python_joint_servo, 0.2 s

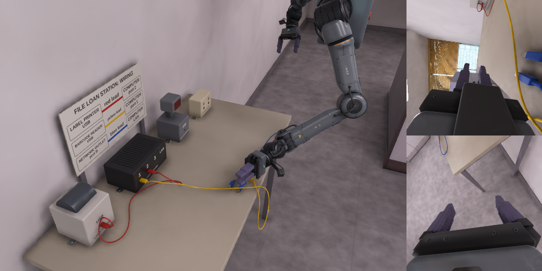R joints 33 92 -60 132 -48 17 -121, 269 -266 1008, -5 62 -78, 92 -27 -27, 94. L joints -32 13 22 85 48 -1 -55, 204 709 876, 36 93 -7, -6 -5 -100, 24. Torso joints 510. Base. Camera -46 1593 1708, 34 -74 -58, -91 -41 0
right.servo_j([0.584, 1.610, -1.046, 2.308, -0.840, 0.290, -2.116])
right.gripper.move(0.094)
left.servo_j([-0.551, 0.220, 0.377, 1.491, 0.835, -0.024, -0.958])
left.gripper.move(0.024)
torso.move(0.510)
base.move(0.000, 0.000, 0.000)

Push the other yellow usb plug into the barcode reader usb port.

left.servo_j([-0.617, 0.217, 0.401, 1.604, 0.751, -0.150, -0.917])
